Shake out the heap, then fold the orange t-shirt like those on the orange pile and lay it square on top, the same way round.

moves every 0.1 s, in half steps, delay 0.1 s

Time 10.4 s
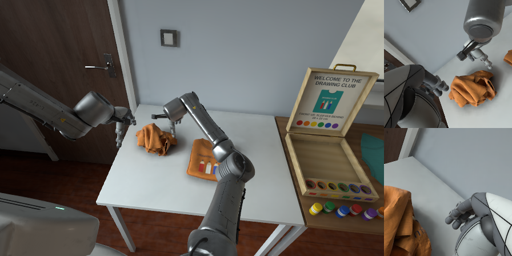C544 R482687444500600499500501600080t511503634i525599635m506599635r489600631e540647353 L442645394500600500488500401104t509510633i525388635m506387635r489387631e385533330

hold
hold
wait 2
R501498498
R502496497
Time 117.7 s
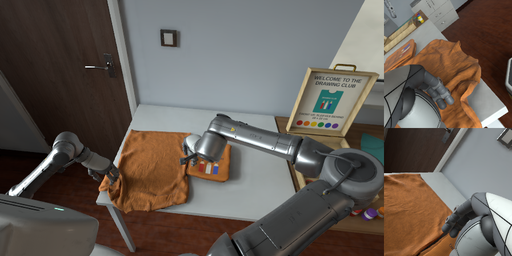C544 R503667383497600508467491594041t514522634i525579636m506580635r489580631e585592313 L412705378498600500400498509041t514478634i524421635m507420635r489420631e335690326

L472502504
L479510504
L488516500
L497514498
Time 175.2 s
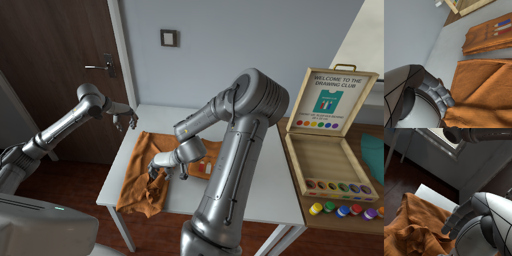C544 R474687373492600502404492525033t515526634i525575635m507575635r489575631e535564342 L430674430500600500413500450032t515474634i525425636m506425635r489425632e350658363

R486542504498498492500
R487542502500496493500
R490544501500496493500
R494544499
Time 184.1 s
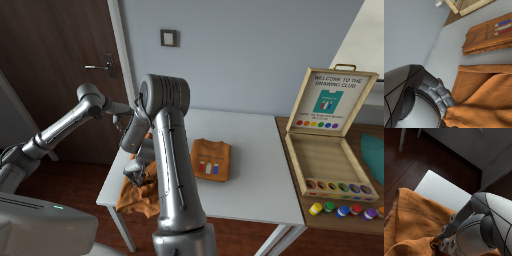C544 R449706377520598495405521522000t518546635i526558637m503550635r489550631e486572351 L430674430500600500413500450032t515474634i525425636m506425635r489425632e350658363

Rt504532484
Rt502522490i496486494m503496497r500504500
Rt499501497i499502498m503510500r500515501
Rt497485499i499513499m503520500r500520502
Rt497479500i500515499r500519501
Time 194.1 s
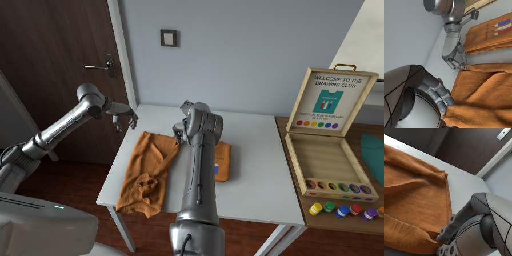C544 R491710445500600500420500560000t517539635i525554636m507554636r489552632e511607363 L430674430500600500413500450032t515474634i525425636m506425635r489425632e350658362

Rt504531487i495484493m499490494
Rt504535484i495481491m499489494
Rt504534484
Rt504533485
Rt504533485
Rt504533485
Rt504533485
Rt504533485
Rt504533485
Rt504533485
Rt504533485
Rt504533485
Rt504533485
Rt504533485
Rt504533485
Rt504533485
Rt504533485
Rt504533485
Rt504533485
Rt504533485
Rt504533485
Rt504533485
Rt504533485
Rt504533485
Rt504533485
Rt504533485
Rt504533485
Rt504533485
R501496498t504533485
R500490500t504533485
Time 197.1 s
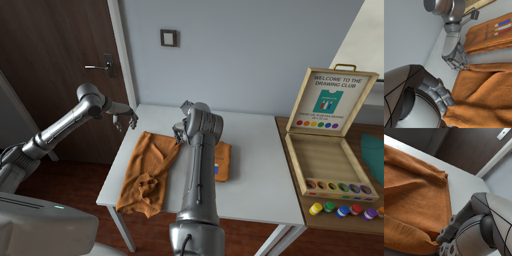C544 R491710445500600500420500560000t517540635i526553635m508554636r489552632e511607363 L430674430500600500413500450032t515474634i525425636m506425635r489425632e350658362

R498482503t504533485
R497474510t504533485
R495470516t504533485
R495472520502500501500t504533485
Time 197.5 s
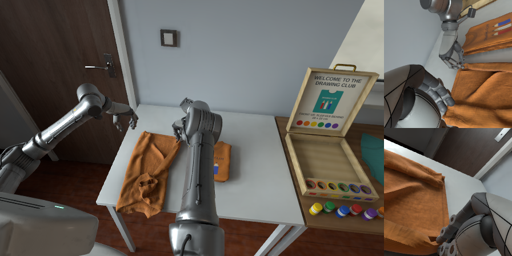C544 R490705447500600500420500560000t517540635i526553635m508554636r489552632e510607363 L430674430500600500413500450032t515474634i525425636m506425635r489425632e350658362

R491476523502500504500t504533485
R490480524502500504500t504533485
R490486524502500504500t504533485
R493490519t504533485
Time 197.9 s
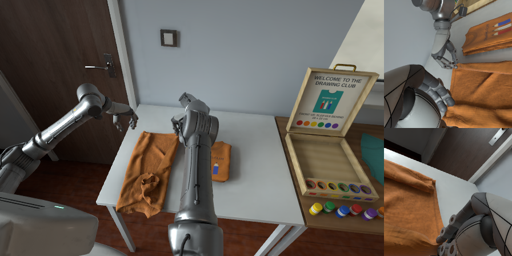C544 R488702452498600501420498560000t517540635i526553635m508554636r489552632e508609364 L430674430500600500413500450032t515474634i525425636m506425635r489425632e350658362

R497494510t504533485
R499496502502500501500t504533485
Rt504533485
Rt504533485
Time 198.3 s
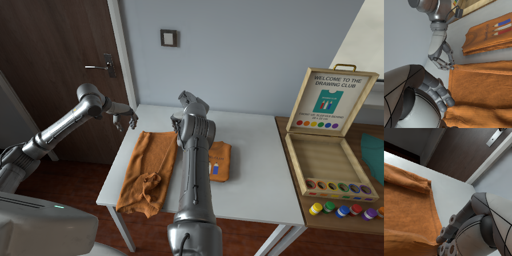C544 R487701455497600502420497560000t517540635i526553635m508554636r489552632e507614364 L430674430500600500413500450032t515474634i525425636m506425635r489425632e350658363

Rt504533485
Rt504533485
Rt504533485
R500496493t504533485
Rt504533485
Rt504533485
Rt504533485
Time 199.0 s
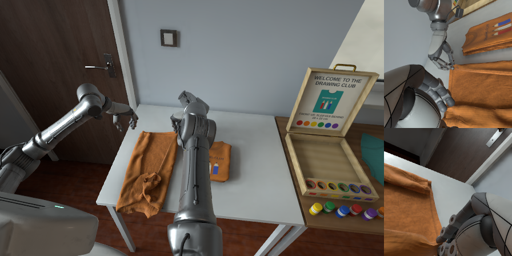C544 R487701455497600502420497560000t517540635i526553635m508554636r489552632e507613364 L430674430500600500413500450032t515474634i525425636m506425635r489425632e350658362

Rt504533485
Rt504533485
Rt504533485
R496498495t504533485
R488498497t504533485
R478496498498500499500t504533485
R467496497498500496500t504533485
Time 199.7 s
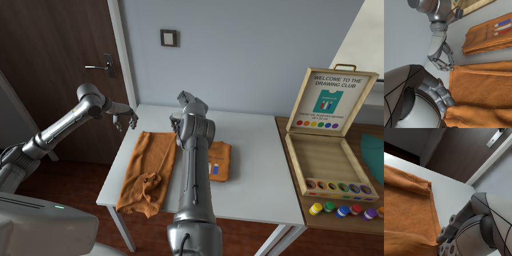C544 R486701455497600502420497560000t517540635i526553635m508554636r489552632e506613364 L430674430500600500413500450032t515474634i525425636m506425635r489425632e350658362

R459500495498502496500t504533485
R458502496t504533485
R461508496t504533485
R465514496t504533485
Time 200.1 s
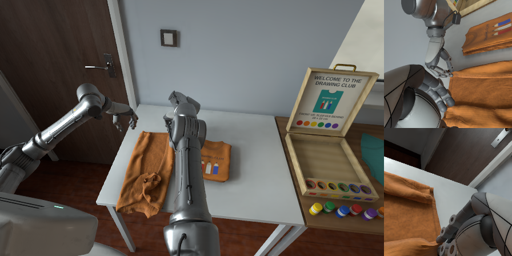C544 R477701455499600500421499561000t517540635i526553635m508554636r489552632e500615364 L430674430500600500413500450032t515474634i525425636m506425635r489425632e350658363

R472518497t504533485
R480514498t504533485
R490508494t504533485
R497500494t504533485
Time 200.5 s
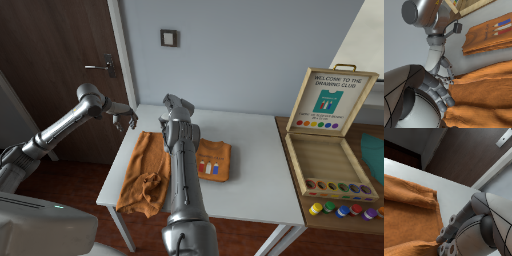C544 R472705456499600500421499561000t517540635i526553635m508554636r489552632e496619364 L430674430500600500413500450032t515474634i525425636m506425635r489425632e350658363

Rt504533485
Rt504533485
Rt504533485
Rt504533485
Rt504533485
R502498492t504533485
Rt504533485
Rt504533485
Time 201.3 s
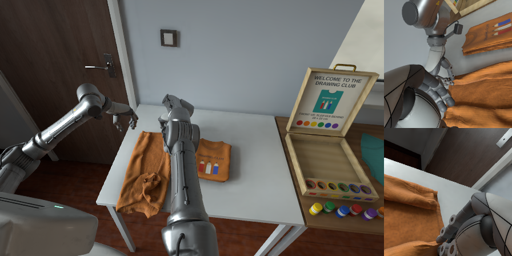C544 R471705455499600500421499561000t517540635i526553635m508554636r489552632e496619364 L430674430500600500413500450032t515474634i525425636m506425635r489425632e350658362

R503496495t504533485
Rt504533485
R500498496t504533485
R494500494t504533485
R487502495498498499500t504533485
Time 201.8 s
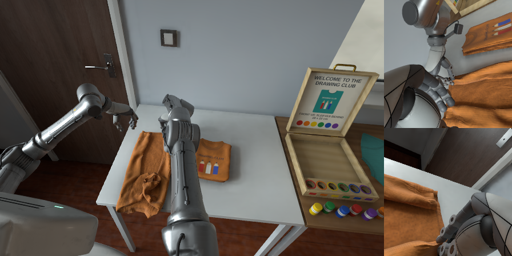C544 R471705455499600500421499561000t517540635i526553635m508554636r489552632e496619364 L430674430500600500413500450032t515474634i525425636m506425635r489425632e350658362

R484502495t504533485
R484504495t504533485
R487504495t504533485
R486504492t504533485
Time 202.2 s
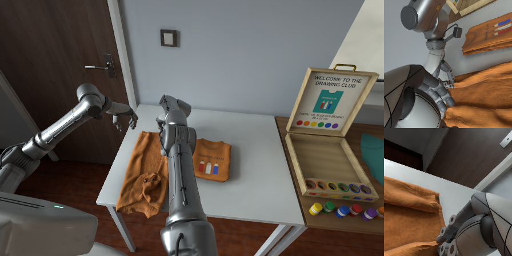C544 R468707456500600499420500560000t517540635i526553635m508554636r489552632e493624363 L430674430500600500413500450032t515474634i525425636m506425635r489425632e350658363

Rt504533485
Rt504533485
R501496494t504533485
Rt504533485
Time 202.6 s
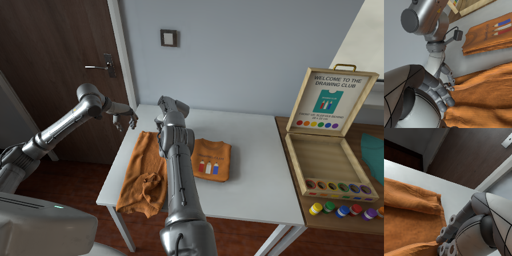C544 R467707456500600499420500560000t517540635i526553635m508554636r489552632e492624363 L430674430500600500413500450032t515474634i525425636m506425635r489425632e350658363

Rt504533485
R501496494501500498500t504533485
Rt503527488i496487494m498493495r500503500
Rt500509495i498502499m499506498r500508500
Rt498491499i499517501m499513500r500518500
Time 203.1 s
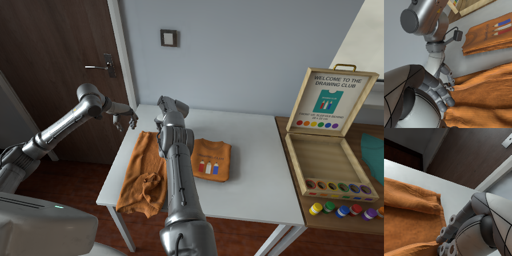C544 R466707456501600500420501560000t517540635i526553635m508555636r489552632e491624363 L430674430500600500413500450032t515474634i525425636m506425635r489425632e350658363

Rt498486500i499517501m499518501r500520500
Rt497483501i499518499m499515500
Rt499492501i500508499m500508500
Ri500503499m500502499
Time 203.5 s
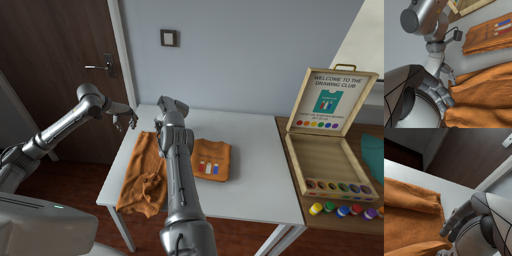C544 R466707456501600500420501560030t515528634i525573635m506574635r489574632e491624363 L430674430500600500413500450032t515474634i525425636m506425635r489425632e350658363

hold
Ri500499500m500499500
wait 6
R501488491t500498500i500502500m500503500r500502500
R499476490t500497500i500503500r500503500
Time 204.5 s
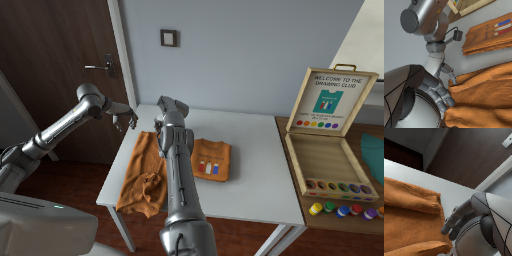C544 R466707456501600500420501560031t515527634i525574635m506574635r489575632e491624363 L430674430500600500413500450032t515474634i525425636m506425635r489425632e350658363

R497458489m500503500
R495448485502498501500
R498444471501492503500
R504448458501486505500
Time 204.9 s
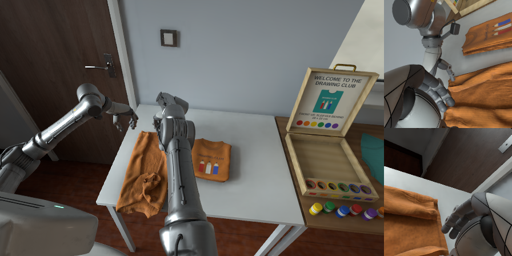C544 R465700455501600500420500560036t514524634i525577635m506577635r489578632e492614363 L430674430500600500413500450032t515474634i525425636m506425635r489425632e350658363

R508456442501482505500
R512466433501482505500
R513474426501482505500
R516478426501484505500
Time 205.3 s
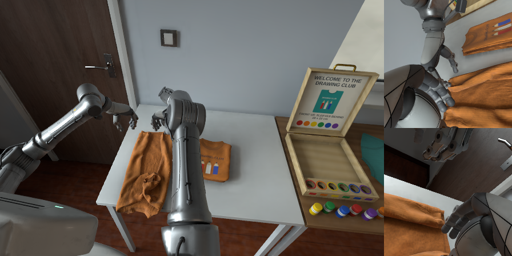C544 R467691443497600502413496550037t514524634i525577635m506577635r489578632e502591361 L430674430500600500413500450032t515474634i525425636m506425635r489425632e350658363

R518484427500486504500
R519488428500488504500
R520492426500488504500
R520494426501488503500
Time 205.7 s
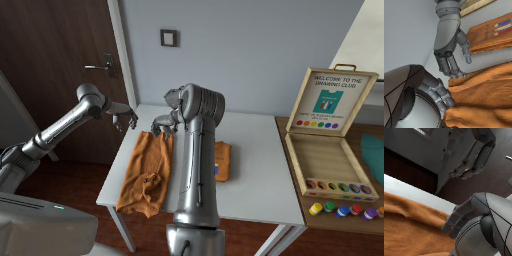C544 R470688428494600503409493541037t514524634i525577635m506577635r489578632e513581356 L430674430500600500413500450032t515474634i525425636m506425635r489425632e350658362

R518496434499490502500
R517498443499492502500
R514498457499494502500
R509498468499496502500
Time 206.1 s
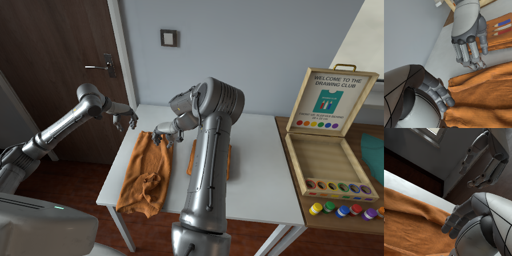C544 R473687416492600504407491535037t514524634i525577635m506577635r489578632e520575353 L430674430500600500413500450032t515474634i525425636m506425635r489425632e350658363

R506498482
hold
hold
hold
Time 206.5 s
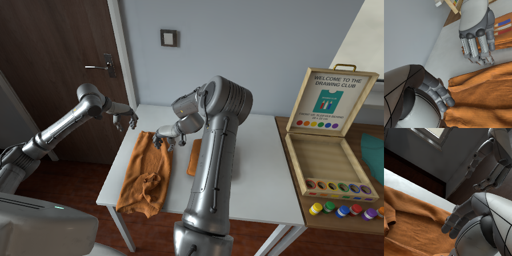C544 R474687413491600503406491534037t514524634i525577635m506577635r489578632e522575352 L430674430500600500413500450032t515474634i525425636m506425635r489425632e350658363

hold
hold
R500500500
hold
hold
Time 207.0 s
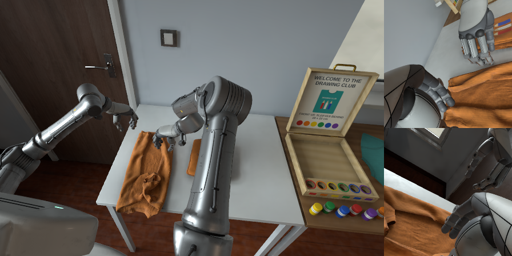C544 R474688413491600503406491534037t514524634i525577635m506577635r489578632e521575353 L430674430500600500413500450032t515474634i525425636m506425635r489425632e350658363

hold
R499502490501498498500
R497508482499496497500
R491518472499494495500
R488526465498492492500
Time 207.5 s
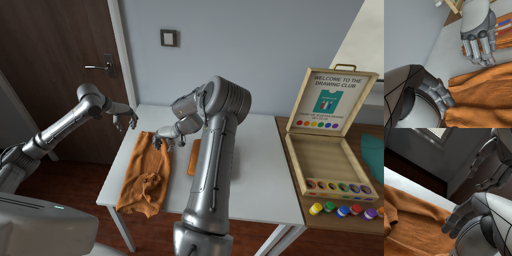C544 R473689411493600503406492532037t514524634i525577635m506577635r489578632e520575353 L430674430500600500413500450032t515474634i525425636m506425635r489425632e350658363

R487534462497490489500
R490536466497488489500
R492542474497490489500
R493546484497492489500
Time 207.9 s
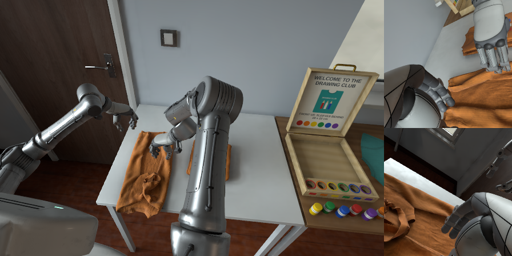C544 R471695405499600501404499526037t514524634i525577635m506577635r489578632e516576354 L430674430500600500413500450032t515474634i525425636m506425635r489425632e350658363

R494548490498494492500
R495546492499496495500
R499538495500500496500
R499526497
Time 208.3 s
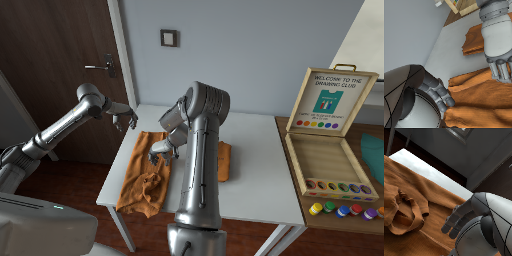C544 R470707402506600498403506522037t514524634i525577635m506577635r489578632e510583358 L430674430500600500413500450032t515474634i525425636m506425635r489425632e350658363

R499512497501500498500
R501502498
hold
hold
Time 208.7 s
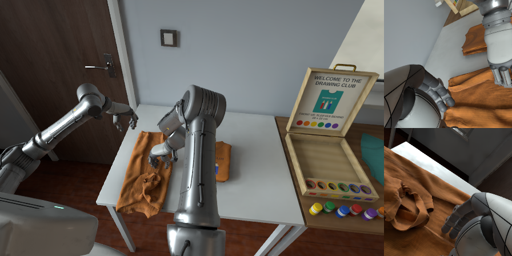C544 R470709403507600499403507522037t514524634i525577635m506577635r489578632e509585358 L430674430500600500413500450032t515474634i525425636m506425635r489425632e350658363

hold
R498498499t501505500i500497500m500496500r500496500
R494498499t501506500i500496500m500495500r500494500
R491498499t501506500i500496500m500495500
R493498500t501505500i500496500m500495500r500494500
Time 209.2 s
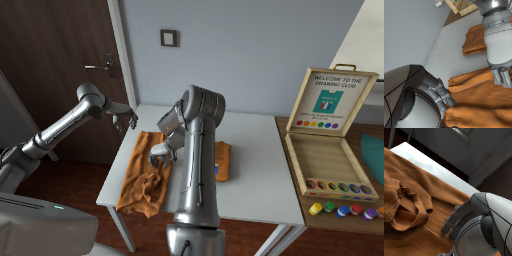C544 R469709403507600499403507522029t515529634i525574635m506573635r489573632e508585358 L430674430500600500413500450032t515474634i525425636m506425635r489425632e350658363

R494498499t501504500i500496500m500495500r500494500
R494498499t501504500i500496500m500495500r500494500
R493498500t501504500i500496500m500495500r500494500
R493498500t501505500i500496500m500495500r500494500
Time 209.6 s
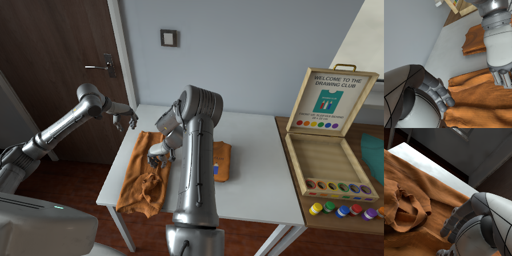C544 R467709403507600499403507522018t516534634i525569635m506567635r489566632e507585358 L430674430500600500413500450032t515474634i525425636m506425635r489425632e350658363

R493498500t501505500i500496500m500495500r500494500
R493498500t501505500i500496500m500494500r500494500
R493498500t501505500i500496500m500494500r500494500
R494498499t501505500i500495500m500494500r500494500
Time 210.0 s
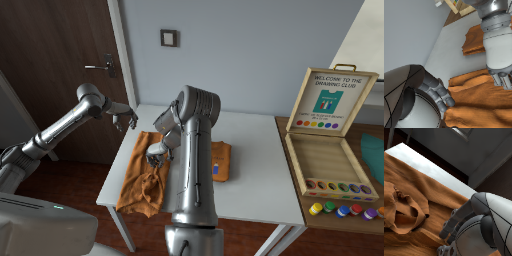C544 R465709404507600499403507522006t517540635i525563635m506560636r489558632e505585359 L430674430500600500413500450032t515474634i525425636m506425635r489425632e350658363

Rt501505500i500495500m500494500r500494499
R499500497t501505500i500495500m500494500
Rt501506500i500494500m500494500
Rt501508500i500494500m500495499r500499500
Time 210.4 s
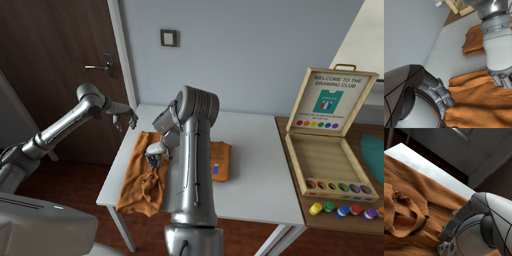C544 R465709404507600499403507522000t517541636i525559636m507555637r489552631e505585359 L430674430500600500413500450032t515474634i525425636m506425635r489425632e350658363

Rt501504499i499493499
Rt502512496i498494498m499494497
Rt503525491i497487495m499491495
Rt505536485i496483492m499488493
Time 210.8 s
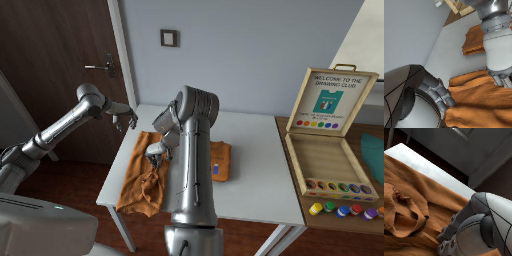C544 R465709404507600499403507522000t517542636i525556636m506555637r489552631e505585359 L430674430500600500413500450032t515474634i525425636m506425635r489425632e350658363

Rt505539482i495481491m499487492
R501498498t505538483
Rt505538483i492485493
Rt505537483
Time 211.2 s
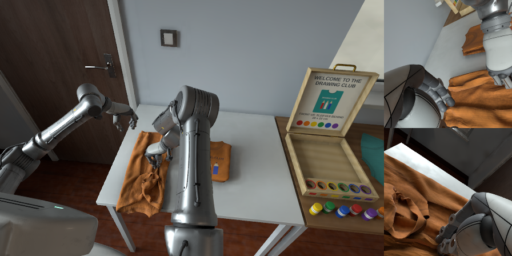C544 R465709404507600499403507522000t517544636i527554635m509556637r489552631e505585359 L430674430500600500413500450032t515474634i525425636m506425635r489425632e350658363

Rt505537483
Rt505537483
Rt505537483
Rt505537483
Rt505537483
R502496497t505537483
R502490497498500499500t505537483
R504484498498500496500t505537483
R503476499498500492500t505537483
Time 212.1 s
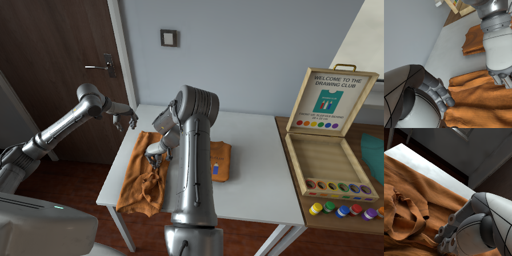C544 R465708404507600498403508522000t517544636i530553635m509557638r489552631e503584358 L430674430500600500413500450032t515474634i525425636m506425635r489425632e350658363

R501476498499502490500t505537483
R499484497497502489500t505537483
R494498499497500489500t505537483
R488508500497500489500t505537483
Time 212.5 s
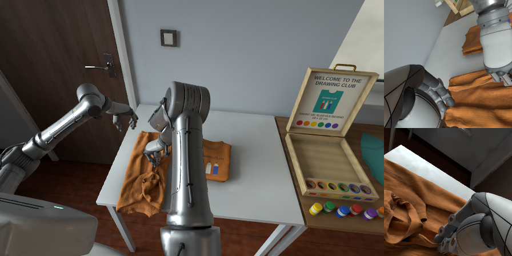C544 R465705403514599496404515523000t517545636i530553635m509557638r489552631e495580356 L429674430500600500413500450032t515474634i525425636m506425635r489425632e350658363

R486512501498500492500t505537483m497485492
R488512500499500495500t505537483
R492508498t505536483
R499502497501500498500t505536483
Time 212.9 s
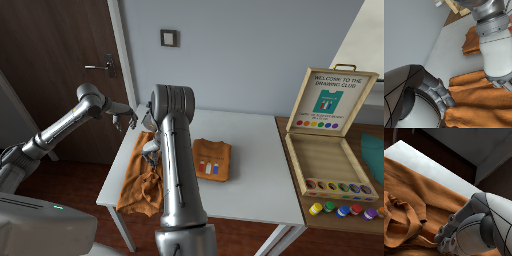C544 R462707404519598495405520522000t517545636i530553635m510557638r489552631e489582356 L429674430500600500413500450032t515474634i525425636m506425635r489425632e350658363

Rt505536483
Rt505536483
Rt505536483
R499498497t505536483
R497498498t503525489i493492496m497491494r500505501
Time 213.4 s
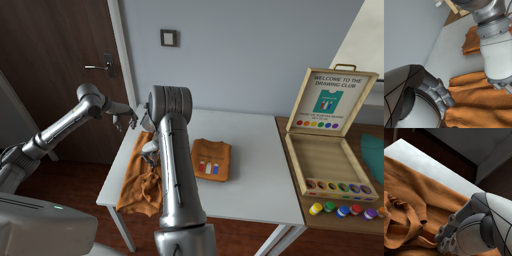C544 R462707404520598495405521522000t517545636i530553635m509557638r489552631e488582356 L430674430500600500413500450032t515474634i525425636m506425635r489425632e350658363

R494498499t500502497i495506500m498504498r500515501
R493498500t498488499i498516501m499513498r500517500
R493498500t497482499i498515499m498514498r500512500
R493498500t497483499i499513499r500508499
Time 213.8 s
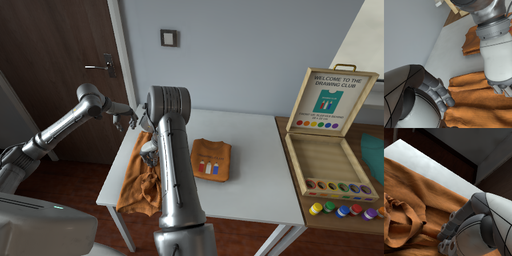C544 R461707404520598495405521522001t517544634i526561636m508562636r489564632e487583356 L430674430500600500413500450032t515474634i525425636m506425635r489425632e350658363

R493498500t499492500i499505500m499504500
Rt500499500r500503500
R499500497i500499500
hold
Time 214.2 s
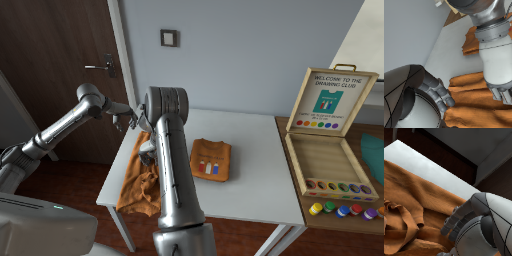C544 R459707405520598495405521522027t515529634i525572636m507572635r489572631e486583356 L430674430500600500413500450032t515474634i525425636m506425635r489425632e350658363

hold
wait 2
R492494498
R485488498
R479478497502502504500
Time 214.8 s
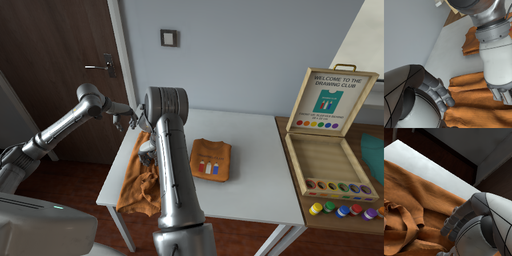C544 R459707405520598495405521522026t515530634i525571635m507572635r489572632e486583356 L430674430500600500413500450032t515474634i525425636m506425635r489425632e350658363

R480468495502502508500
R487454495504504514500
R497446494505506519500
R504446493506512517500
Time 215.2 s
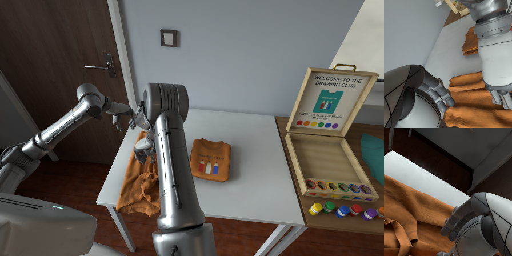C544 R454701404515599496404516524026t515530634i525571635m507572635r489572632e487579354 L429674430500600500413500450032t515474634i525425636m506425635r489425632e350658363

R510452492505516512500
R514458488504520509500
R521460484504522509500
R531462483504522509500
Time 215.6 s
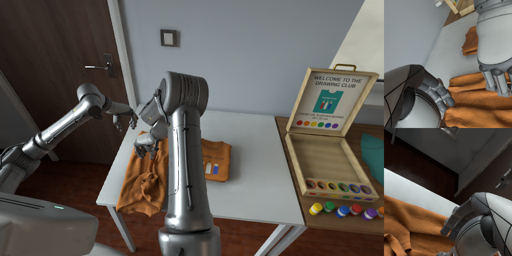C544 R455692403505600499406505534026t515530634i525571635m507572635r489572632e498570352 L430674430500600500413500450032t515474634i525425636m506425635r489425632e350658363

R539464481502520508500
R547466479503520506500 L502498497500500500500
R553470478505520508500 L501498498
R556474475505520508500
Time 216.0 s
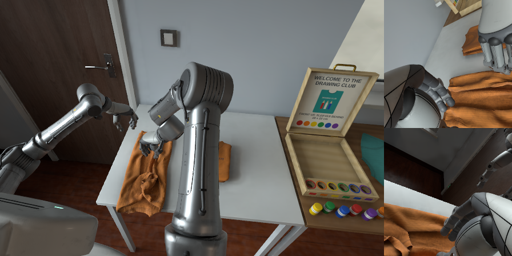C544 R464683399499600502413498550026t515530634i525571635m507572635r489572632e515562346 L430674430500600500413500450032t515474634i525425636m506425635r489425632e350658362

R561478475502520508500
R558484476501518505500
R550488478501514505500
R537492485501508503500
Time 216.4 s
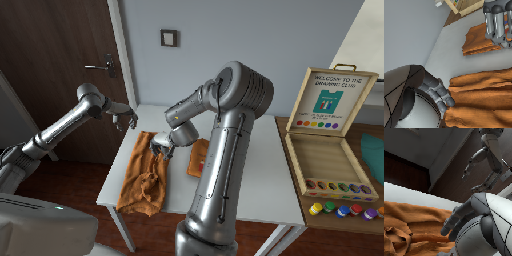C544 R475680394495600505421493561026t515530634i525571635m507572635r489572632e532561341 L430674430500600500413500450032t515474634i525425636m506425635r489425632e350658363

R527494490501506503500
R513496494
R505498496
hold
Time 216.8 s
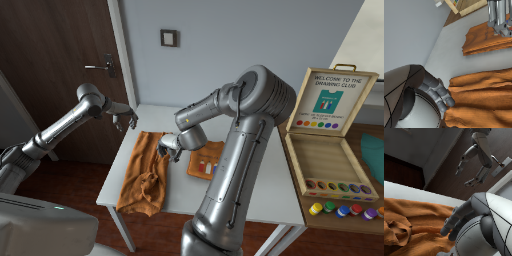C544 R480679393493600506424491564026t515530634i525571635m507572635r489572632e537561339 L430674430500600500413500450032t515474634i525425636m506425635r489425632e350658363

hold
R500498500500504500500t500498500i500503500m500502500r500502500 L501498498500498500500t500501500i500499500m500498500r500499500
R502498501498510499500t499494500i500506500m500505500r500506500 Lt499504500i500496500m500495500r500495500
R501498503498516499500t499491500i500509500m500509500r500509500 L501498498500496500500t499507500i500493500m500492500r500493500
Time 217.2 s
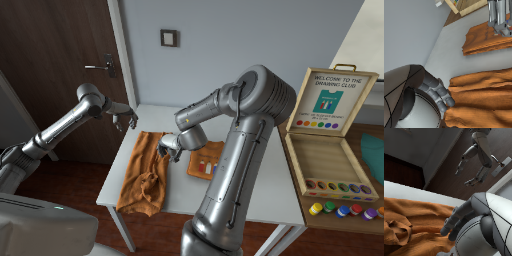C544 R480679393493600506424491565027t515529634i525572635m507572635r489573632e537561339 L430674430500600500413500450033t515474634i525425636m506425635r489424632e350658363

R500498507498522499500t499492500i500508500m500508500r500508500 L501500498500492500500m500494500
R501500514498528499500t499495500 L502502501500490500500
R501500522498530499500 L504504505500490500500
R501500526497530498500m500501500 L503504506500490500500
